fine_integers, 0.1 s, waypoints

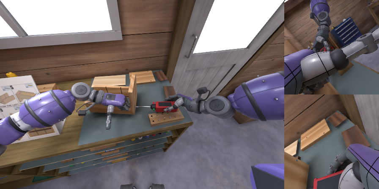R 440 -113 103, 1 87 -49, 89 -23 -39, 33, tips -4 21 122, 22 65 124, 5 72 125, -12 78 122. L 418 79 70, 2 -41 -91, 0 91 -41, 7, tips 123 -19 41, 21 -42 63, 6 -40 67, -10 -38 58. Base. Head 0 49. Camera 159 0 501, 66 0 -75, 0 -100 0
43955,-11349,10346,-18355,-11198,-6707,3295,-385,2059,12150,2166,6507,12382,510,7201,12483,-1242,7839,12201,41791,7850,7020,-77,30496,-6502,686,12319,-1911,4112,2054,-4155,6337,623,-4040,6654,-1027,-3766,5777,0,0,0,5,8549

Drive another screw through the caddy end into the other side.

43929,-10673,10349,-18378,-11107,-6627,1758,824,5350,11282,2068,5008,11818,538,5767,12021,-1231,7347,12126,41757,7632,6014,-126,30721,-6555,657,12376,-1930,4129,2052,-4160,6338,595,-4024,6871,-1019,-3704,6200,-4,-41,2,-23,8519
